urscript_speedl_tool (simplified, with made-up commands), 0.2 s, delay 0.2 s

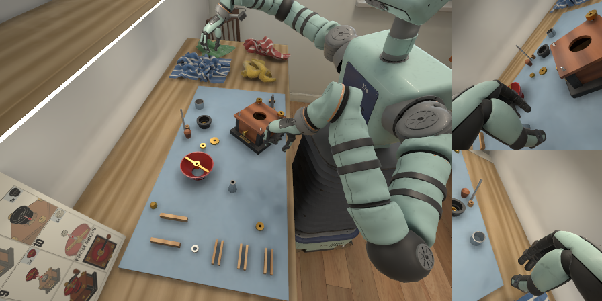R -54 392 874, 0 100 0, -94 0 -35, 17, tips 12 24 105, 18 54 105, 3 54 105. L 139 445 403, 0 100 1, 93 0 -36, 20, tips 13 -17 105, 13 -62 105, 5 -37 62. Camera 594, 0 76 66, 100 0 0

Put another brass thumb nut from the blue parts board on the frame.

right: speedl(in_tool([0.002, 0.000, -0.001, 0.00, 0.00, 0.00]), a=5)
right: rq_move(200)
right: set_thumb([0.000, 0.000, 0.000])
right: set_index([0.000, 0.000, 0.000])
right: set_middle([0.000, 0.000, 0.000])
left: speedl(in_tool([-0.215, 0.012, 0.081, 0.00, 0.00, -0.26]), a=5)
left: rq_move(191)
left: set_thumb([0.000, 0.000, 0.000])
left: set_index([0.000, 0.000, 0.000])
left: set_middle([0.000, 0.000, 0.000])
